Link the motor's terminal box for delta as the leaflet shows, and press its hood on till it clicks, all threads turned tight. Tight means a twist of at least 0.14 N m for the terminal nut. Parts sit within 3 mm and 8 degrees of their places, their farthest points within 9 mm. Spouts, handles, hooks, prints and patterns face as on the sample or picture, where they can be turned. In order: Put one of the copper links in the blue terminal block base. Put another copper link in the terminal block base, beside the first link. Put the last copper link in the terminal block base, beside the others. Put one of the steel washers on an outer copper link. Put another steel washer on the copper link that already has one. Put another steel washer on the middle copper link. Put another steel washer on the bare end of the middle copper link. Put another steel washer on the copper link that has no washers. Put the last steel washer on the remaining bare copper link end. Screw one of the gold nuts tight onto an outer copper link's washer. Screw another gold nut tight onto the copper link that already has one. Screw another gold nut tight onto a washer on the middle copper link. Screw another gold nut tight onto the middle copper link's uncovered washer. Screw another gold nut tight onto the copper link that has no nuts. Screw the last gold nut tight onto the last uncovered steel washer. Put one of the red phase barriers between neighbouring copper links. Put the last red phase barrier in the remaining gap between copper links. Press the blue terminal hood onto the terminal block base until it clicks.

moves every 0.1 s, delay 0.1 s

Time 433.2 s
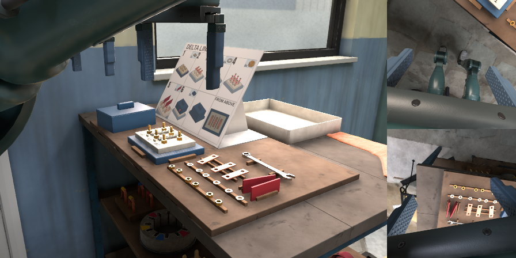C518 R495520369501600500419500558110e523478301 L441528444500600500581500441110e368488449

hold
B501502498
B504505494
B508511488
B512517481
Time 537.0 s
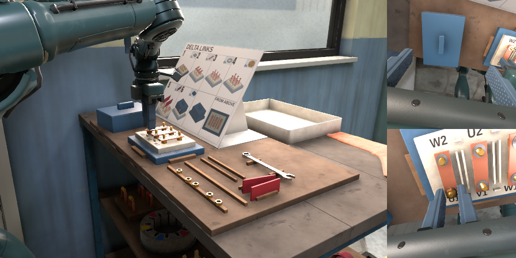C518 R468571476500600500569500428019e483496405 L452525526500600500553500415110e380492521

R499500501500444500500
R500500500500444500500
R500501500500445500500
R500500500500445500500
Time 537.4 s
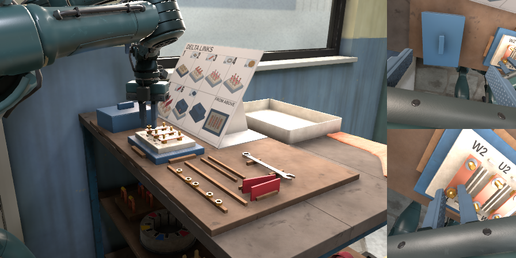C518 R468571476500600500600500500019e484499405 L452525526500600500553500415110e380492521

R500500499500445500500
R500500500500445500500
R500500500499444500500
R500500500499445500500
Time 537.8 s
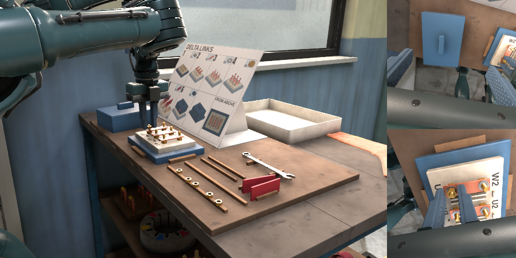C518 R468571476500600500569500572019e485501404 L452525526500600500553500415110e380492521

R500500500500445500500
R500500500500444500500
R500500500500444500500
R500500500500444500500e500501501
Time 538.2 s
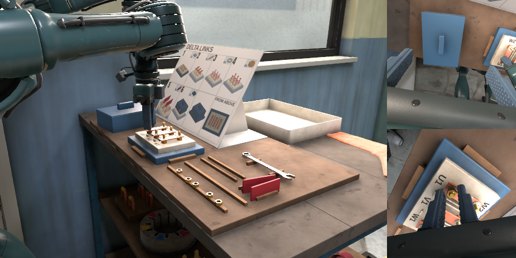C518 R468571476500600500506500600019e486503404 L452525526500600500553500415110e380492521

R500501500499445500500
R500500500499445500500
R499500500500446500500
R500500500500456500500
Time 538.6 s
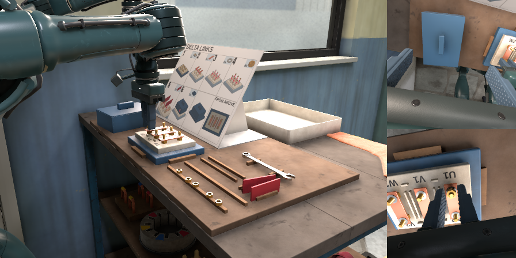C518 R468571476500600500426500567019e486504404 L452525526500600500553500415110e380492521

R500500500500468500500
R500500500500483500500
R500500500500493500500
hold
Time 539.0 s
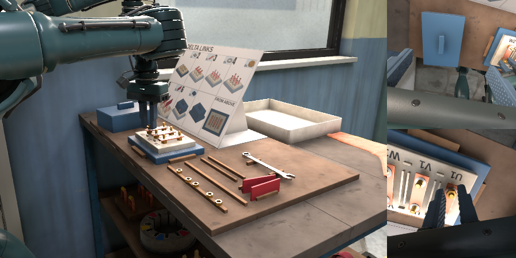C518 R468571476500600500409500542019e486505404 L452525526500600500553500415110e380492521

R500500500500500500489
R500500500
hold
hold
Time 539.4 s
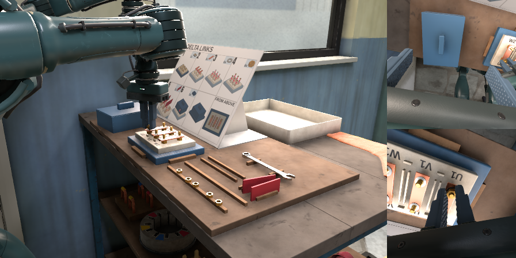C518 R468571476500600500409500541013e486505404 L452525526500600500553500415110e380492521

hold
R500500500500501500495
R500500500500501500504
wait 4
R500500500500511500500
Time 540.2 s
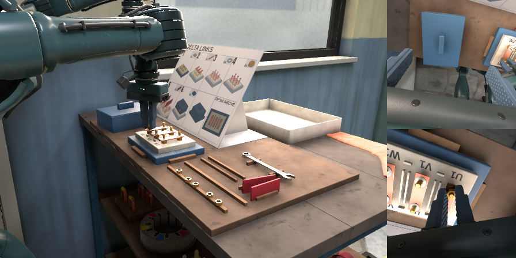C518 R468571476500600500409500542013e486505404 L452525526500600500553500415110e380492521

R500500500500524500500
R500500500500538500500
R500500500500549500500
R500500500500555500500
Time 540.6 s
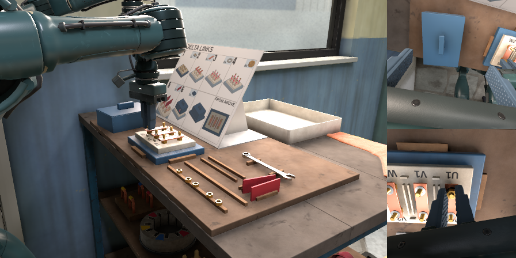C518 R468571476500600500433500575013e486504404 L452525526500600500553500415110e380492521

R500500500501555500500e500495500
R501500500501555500500
R501500500501556500500
R501500500500556500500
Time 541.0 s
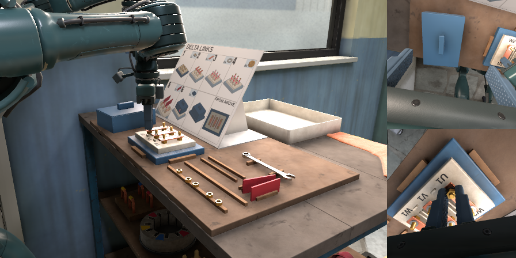C518 R468571476500600500518500598013e485503404 L452525526500600500553500415110e380492521

R501500500500555500500
R501500500500555500500
R501500499500555500500e498492502
R501500499500556500500
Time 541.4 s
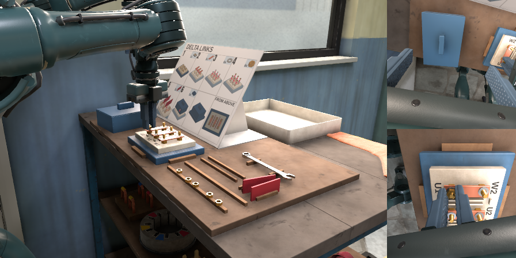C518 R468571476500600500583500555013e485501404 L452525526500600500553500415110e380492521

R501500499500555499500
R500500499500555499500
R500500499500555499500
R500500499500556500500
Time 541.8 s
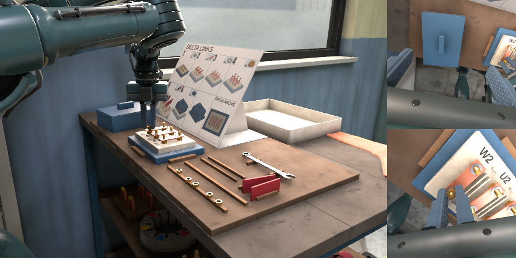C518 R468572476500600500598500479013e484498405 L452525526500600500553500415110e380492521

R500500499500556500500
R500500499500555500500
R500500499500556500500
R500500499500555500500
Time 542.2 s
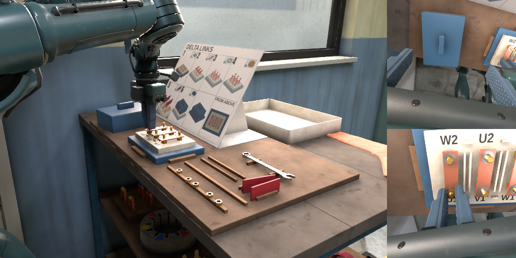C518 R468572476500600500551500414013e483496405 L452525526500600500553500415110e380492521

R500500500501555500500
R500500500501556500500
R500500500500556500500e495490501
R500499500500555500500
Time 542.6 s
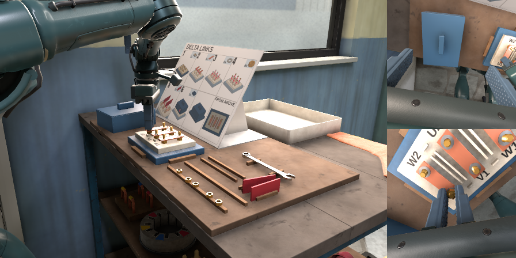C518 R468572476500600500475500403013e482493406 L452525526500600500553500415110e380492521

R500499500500554499500
R500499500500544499500
R500499500500532500510
R501499500501517500507
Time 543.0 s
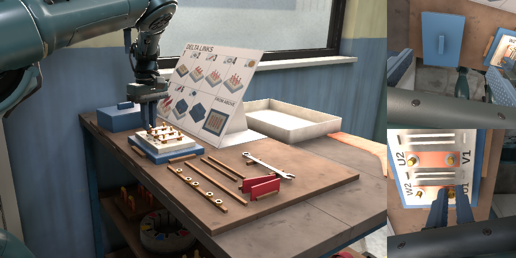C518 R468572476500600499424500434012e480491407 L452525526500600500553500415110e380492521

hold
R500500500500501500500
R500500500500498500500
R499500500500489500500
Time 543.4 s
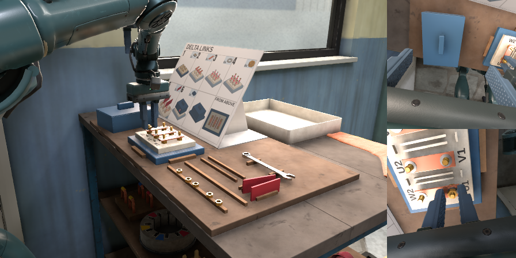C518 R468571476500600500419500442019e480490406 L452525526500600500553500415110e380492521

R500500500500477500500
R500501500499462500500
R500501500499450500500
R499500500500446500500
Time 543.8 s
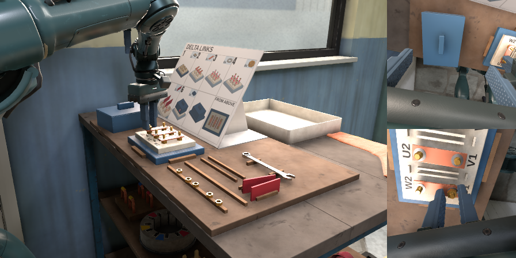C518 R468572476500600499457500410019e481492406 L452525526500600500553500415110e380492521

R500500500500445500500
R500501500500445500500
R500500500500444500500
R500500500500445500500
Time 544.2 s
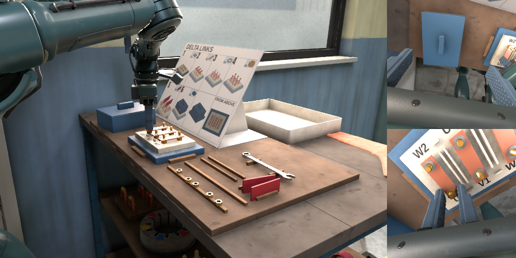C518 R468572476500600500534500406019e483496405 L452525526500600500553500415110e380492521

R500500500500444500500
R500500500500444500500
R499500500500444500500
R500501500500444500500
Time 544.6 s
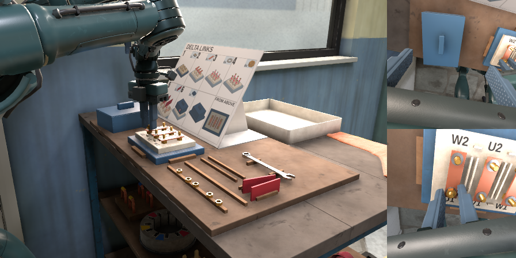C518 R468572476500600500592500460019e484498405 L452525526500600500553500415110e380492521

R500500500500444500500
R500500500500444500500
R500500500500445500500e500501501
R500500500500445500500
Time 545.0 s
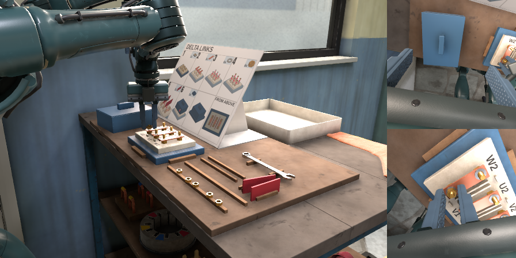C518 R468572476500600500592500539019e485500404 L452525526500600500553500415110e380492521

R500500500500444500500
R500500500500444500500
R500500500500445500500
R500500500499445500500
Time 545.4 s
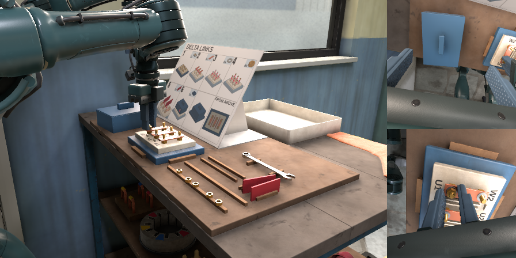C518 R468571476500600501536500593019e485502404 L452525526500600500553500415110e380492521

R500500500499444499500
R500500500500444500500
R499500500500445500500
R500501500500444500500
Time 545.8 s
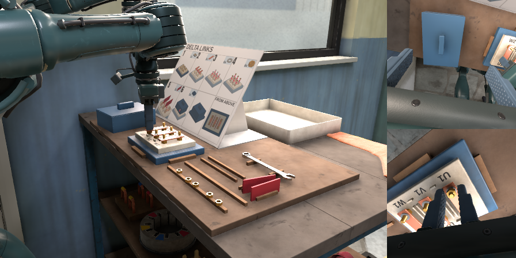C518 R468571476500600500457500590019e486504404 L452525526500600500553500415110e380492521

R500501500500447500500
R500500500499456500500
R500499500499468500500
R500500500500482500500
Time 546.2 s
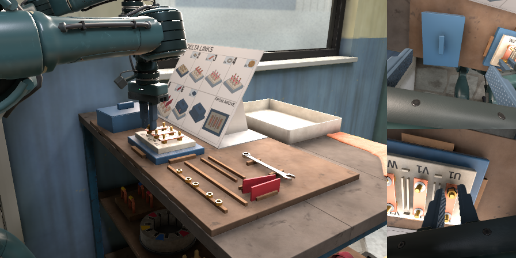C518 R468571476500600500412500547019e486505404 L452525526500600500553500415110e380492521

R500500500
hold
R500500500500500500489
hold
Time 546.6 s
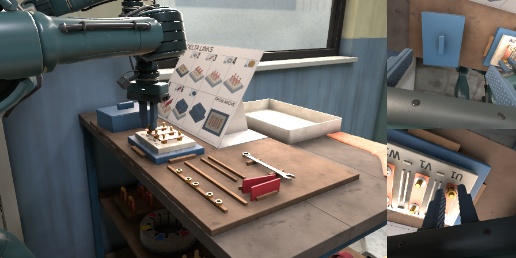C518 R468572476500600500409500542019e486505404 L452525526500600500553500415110e380492521

hold
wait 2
R500500500500501500495
hold
R500500500500500500500
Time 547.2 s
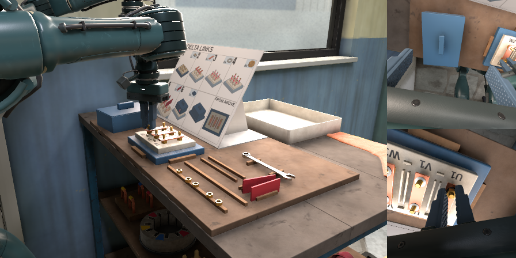C518 R468572476500600500409500542013e486505404 L452525526500600500553500415110e380492521

hold
R500500500500502500500
R500500500500511500500
R500500500500523500500
R500500500500538500500
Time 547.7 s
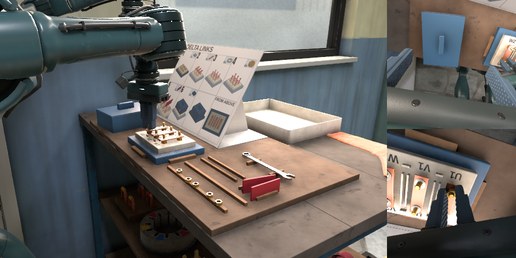C518 R468572476500600500417500556013e486505404 L452525526500600500553500415110e380492521

R500500500500549500500
R500500500500554500500e499494500
R500500500500556500500
R500500500501556500500
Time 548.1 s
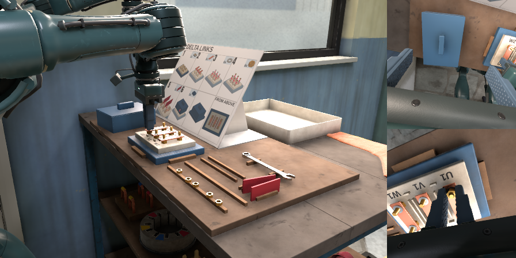C518 R468572476500600500478500597013e485503404 L452525526500600500553500415110e380492521

R500500500501555500500
R500500500501555500500
R500500500500556499500
R500500500500556499500
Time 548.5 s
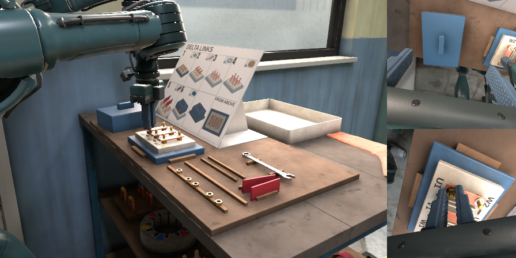C518 R468572476500600500555500584013e485502404 L452525526500600500553500415110e380492521

R500500500501556500500
R500500500501556500500
R500500500500555499500
R500500499500555500500e498492501
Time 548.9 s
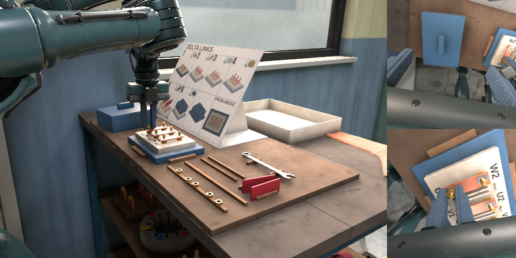C518 R468572476500600500598500518013e485501404 L452525526500600500553500415110e380492521

R500500499500555500500
R500500499500555500500
R500500500500556500500
R500500500500556500500
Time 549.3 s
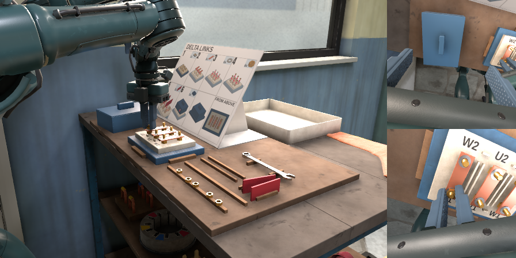C518 R468572476500600500582500442013e484498405 L452525526500600500553500415110e380492521

R500500500500556500500
R500500500500556500500
R500500500500556500500
R500500500500555500500
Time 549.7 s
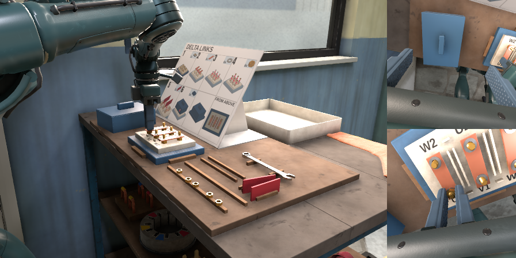C518 R468572476500600500514500401013e483495405 L452525526500600500553500415110e380492521

R500500500501555500500
R500500500501555499500e495489502
R501500500500554499500
R501500500500545500500
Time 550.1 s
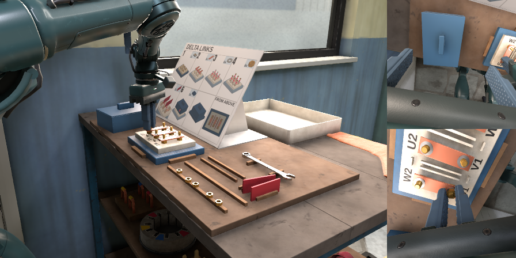C518 R468572476500600500440500420013e481492406 L452525526500600500553500415110e380492521

R501500500500533500510
R501500500500518500507
hold
hold
